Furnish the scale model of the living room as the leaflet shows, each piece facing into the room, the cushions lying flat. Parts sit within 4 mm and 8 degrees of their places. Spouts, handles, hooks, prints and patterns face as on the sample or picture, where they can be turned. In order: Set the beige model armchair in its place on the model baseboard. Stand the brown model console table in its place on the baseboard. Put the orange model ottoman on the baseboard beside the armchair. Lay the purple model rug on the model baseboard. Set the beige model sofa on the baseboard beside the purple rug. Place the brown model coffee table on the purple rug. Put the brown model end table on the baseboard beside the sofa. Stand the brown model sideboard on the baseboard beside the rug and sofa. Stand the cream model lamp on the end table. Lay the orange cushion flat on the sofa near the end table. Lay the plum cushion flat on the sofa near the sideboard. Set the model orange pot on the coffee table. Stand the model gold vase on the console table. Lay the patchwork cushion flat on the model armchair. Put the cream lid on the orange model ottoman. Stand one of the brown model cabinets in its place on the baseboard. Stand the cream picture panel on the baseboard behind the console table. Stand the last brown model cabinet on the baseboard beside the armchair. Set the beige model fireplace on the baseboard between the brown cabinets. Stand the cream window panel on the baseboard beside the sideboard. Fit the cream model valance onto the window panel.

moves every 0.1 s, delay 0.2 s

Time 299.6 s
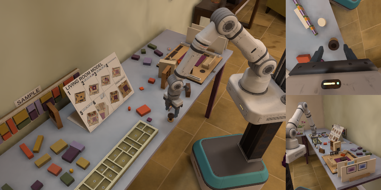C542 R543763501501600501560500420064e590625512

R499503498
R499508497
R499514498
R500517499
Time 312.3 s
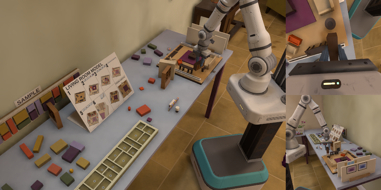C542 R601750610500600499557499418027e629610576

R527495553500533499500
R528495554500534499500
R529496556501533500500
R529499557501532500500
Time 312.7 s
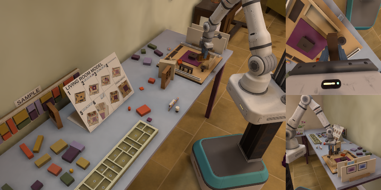C542 R611748629500600500519500402027e635613583

R529506556500531500500
R528514554500529499500
R524526546500525499500
R518535534501521500500
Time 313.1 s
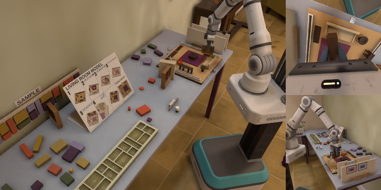C542 R623748652499600499473499404027e642619594

R510535519501514500500
R504527508501508500500
R500515502
hold
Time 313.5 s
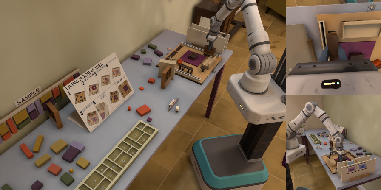C542 R631761667500600500445500417027e645634608

hold
hold
hold
hold
R500501499
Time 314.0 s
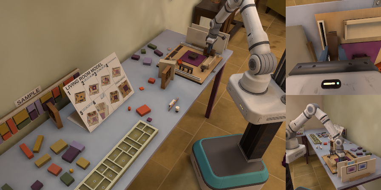C542 R631764667500600500443500418027e645635609

R500503499
R500505500
R500506500
R500506500
R500505500
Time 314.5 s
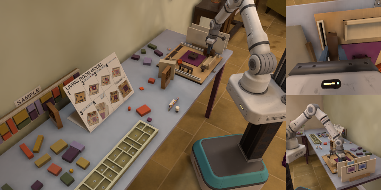C542 R631766667500600500443500418027e644636609

hold
R500501500
hold
hold
R500500500
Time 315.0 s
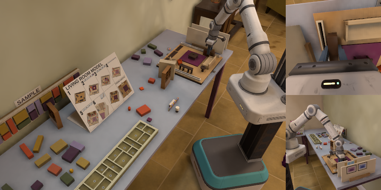C542 R631767667500600500443500418027e644637610

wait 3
R500500500500500500513
hold
hold
R500501500
hold
hold
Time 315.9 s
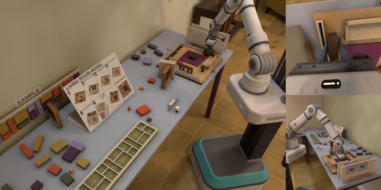C542 R631767667500600500443500418040e644637610

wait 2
R499487500
R499473499500500500509
R498457496
R496448491
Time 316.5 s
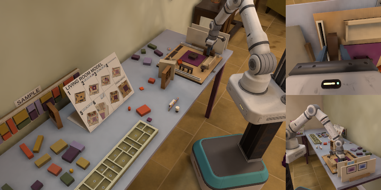C542 R631766667500600500443500418040e644636609

R491444483500496500500
R486446473500492500500
R480458460499488500500
R475471451499487500500
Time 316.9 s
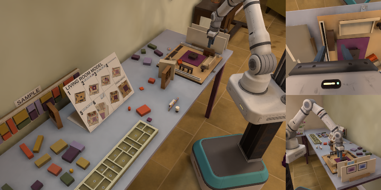C542 R628743662499600501446500416049e645619594

R471488445499486500500
R470499443500485500500
R471507443500484500500
R471510443499483500500
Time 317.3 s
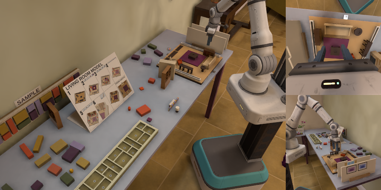C542 R618733642500600500463500407049e641609579

R471512443499482500500
R470512443499482500500
R471512443500482500500
R471512443500482500500
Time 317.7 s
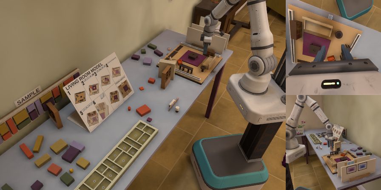C542 R606738619500600500487500401049e635605570

R471512444500481501500
R470512444499481501500
R470512443499481500500
R470512443499481500500
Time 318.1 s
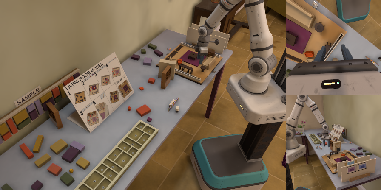C542 R596742598500600501510501400049e629604563

R470512443499481500500
R470512444500481501500
R470512443500482500500
R470512443499483500500
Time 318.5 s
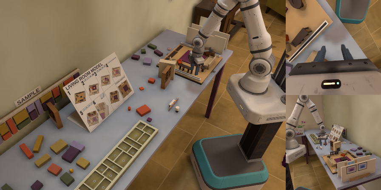C542 R583747575500600500536500407049e619605554

R470512443499483500500
R470513443499484501500
R470514443499485501500
R470515444499486500500
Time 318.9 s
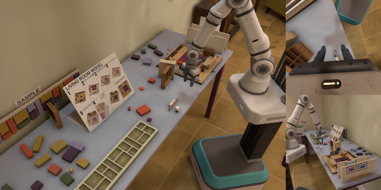C542 R570752548501600501561500421049e606610539

R471516447500487500500
R473517452500489500500
R481518464499493501500
R488517478499496501500
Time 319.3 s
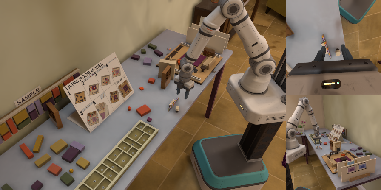C542 R560758529501600501574500432049e599615529

R494510490499498500500
hold
hold
hold
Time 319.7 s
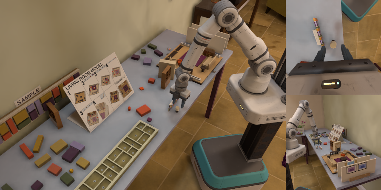C542 R554764518500600500579500438049e592621522

hold
R500504500
R500509500
R500516501
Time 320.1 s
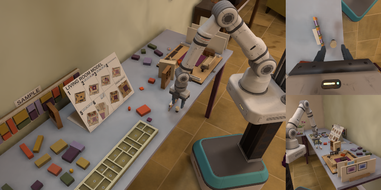C542 R554764518500600500579500438049e592621522

R500520500
R501520500
R500516500
R500509500
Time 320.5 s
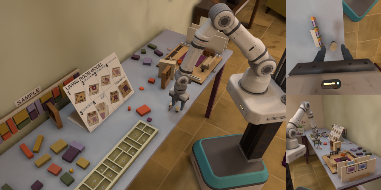C542 R554771518501600500579500438049e587627521

hold
R500500500
R500500500500500501472
hold
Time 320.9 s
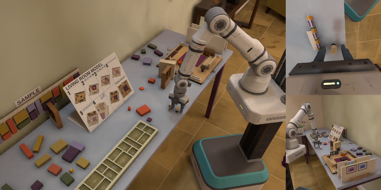C542 R554774518500600500579500438049e585628521

hold
hold
hold
hold
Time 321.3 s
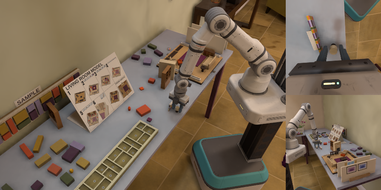C542 R554774518500600500579500438028e585628521

hold
hold
R501488501500500500497
R502477505
R510469517500504500500
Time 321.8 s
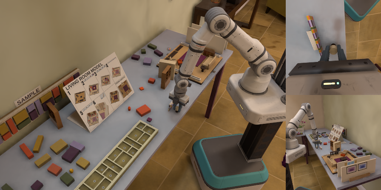C542 R554774518500600500579500438023e585628521

R518469531500508500500
R525474544500513500500
R528481550500516500500
R530489553500518499500
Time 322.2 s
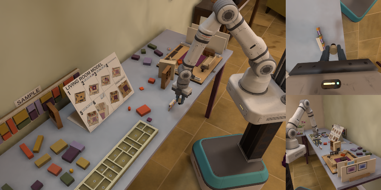C542 R559762526499600500574500433023e594619526

R531493554500520499500
R531496554501521499500
R531496554501522500500
R531497555501523500500
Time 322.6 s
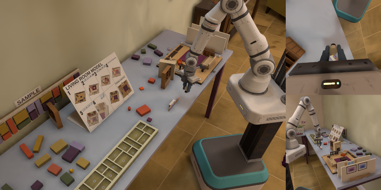C542 R571758548500600499553500415023e603613540

R531497555500523500500
R531497555500523499500
R531497555501523499500
R531498555501523499500
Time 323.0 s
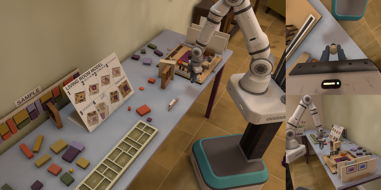C542 R584756570499600499524500403023e611610554

R531498555501522500500
R530499555501521500500
R530500555500519499500
R529502552500517499500
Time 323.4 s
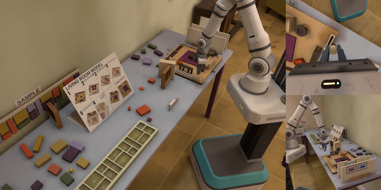C542 R598755595499600500489500401023e623610570

R526505547501514499500
R519508535501510500500
R512511523501506500500
R506508512
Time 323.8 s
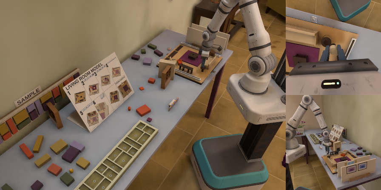C542 R608756612500600500471500404023e628613579

hold
hold
hold
R499501500
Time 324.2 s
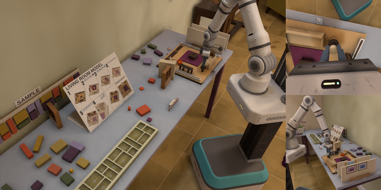C542 R610759617500600500467500406023e630616584

R499503500
R499504500
R500505500
R500506500
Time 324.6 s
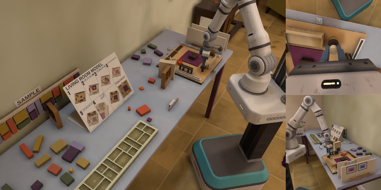C542 R610759617500600500467500406023e629616584

R500506500
R500503500
hold
hold
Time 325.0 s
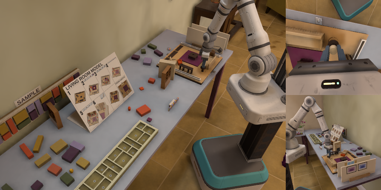C542 R610762617500600500467500406023e628617586

R500500500500500500514
hold
hold
R500500500
hold
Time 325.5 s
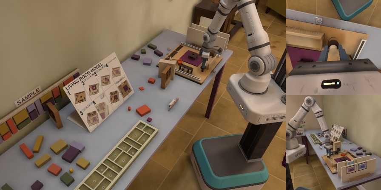C542 R610762617500600500467500406037e628618586

hold
R500488500
R498473499500500500513
R493457497500499500500
R486449494500498500500
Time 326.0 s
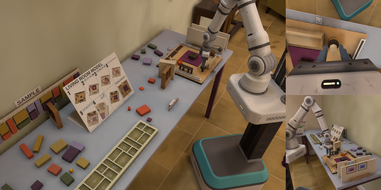C542 R610757617500600500467500406040e630614582

R473449489500496500500
R461456484500493500500
R450470479500491500500
R444483477499490500500
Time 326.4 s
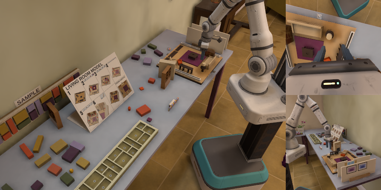C542 R600737612500600501473501404050e633605567

R442494475499489500500
R440501475499488500500
R440505474500487500500
R440507474500487500500
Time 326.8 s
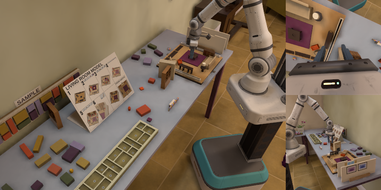C542 R580732604500600500486501401050e627605562

R440507474500487501500
R440507475499487501500
R440507475499487501500
R440507475500486501500
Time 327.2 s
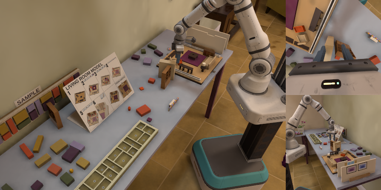C542 R555735593500600501504501400050e614610559

R440508475500486501500
R441509475500487500500
R442514476499488500500
R443520476499488501500
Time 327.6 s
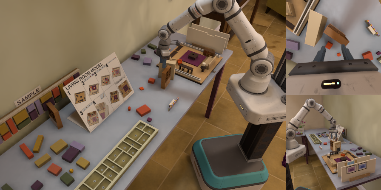C542 R530737582500600500523500403050e599619556

R448531478500489501500
R455539481500490501500
R467548486500491500500
R478550491500492501500
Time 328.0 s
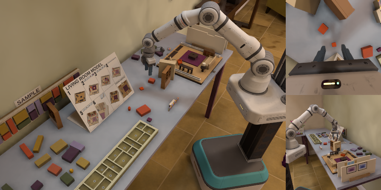C542 R508747573501600500539500408050e584635552

R489543496500495501500
R495531499
R499516500
R500506500
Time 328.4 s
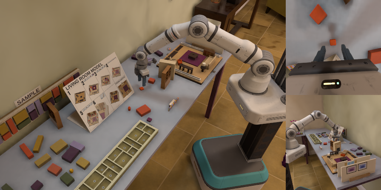C542 R499766569501600500547500412050e572654551

hold
hold
R501504501500499500500
R500508501
